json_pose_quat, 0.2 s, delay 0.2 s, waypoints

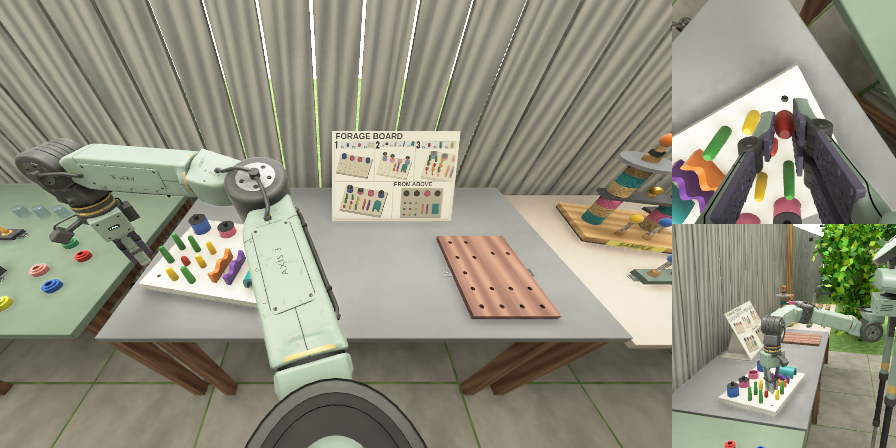R 605 477 113, 0 -1 -100, 64 77 -1, 15. Base. Head 0 42. Camera 239 1 552, 74 0 -67, 0 -100 0
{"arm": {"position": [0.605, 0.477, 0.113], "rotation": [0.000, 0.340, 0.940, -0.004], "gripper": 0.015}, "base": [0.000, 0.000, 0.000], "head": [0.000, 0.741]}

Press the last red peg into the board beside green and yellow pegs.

{"arm": {"position": [0.607, 0.477, 0.071], "rotation": [0.000, 0.338, 0.941, 0.000], "gripper": 0.000}, "head": [0.002, 0.741]}
